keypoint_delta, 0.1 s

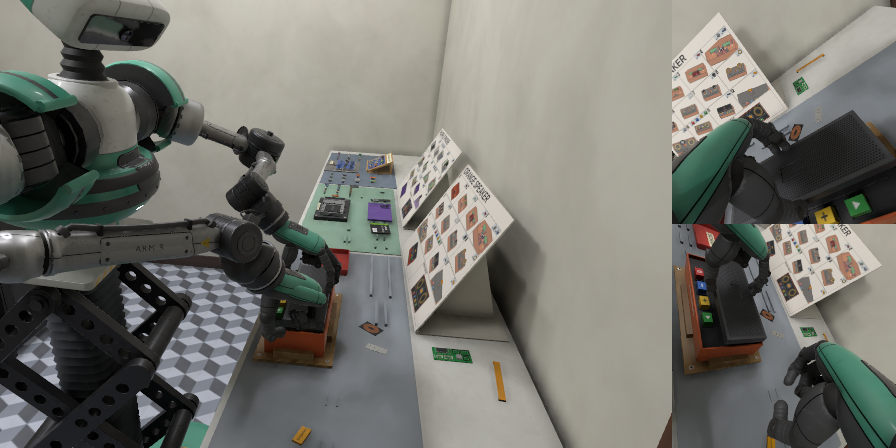R -46 418 579, 0 100 0, 77 0 64, 10, tips 18 29 107, 18 64 108, 6 44 74, -10 41 66, -21 39 60. L -28 450 792, 10 99 -2, -99 10 0, 63, tips 15 -7 125, 24 -83 126, 7 -87 125, -10 -43 56, -22 -42 51. Base. Camera 1347, 2 37 93, 100 -5 0

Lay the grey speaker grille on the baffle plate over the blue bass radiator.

R500500500496500497503500503t500501500i500499500m500500500r500500500l500500500 L500500501514498499485501499t500485499i500505500m500511498r500500500l500500500 B500500500
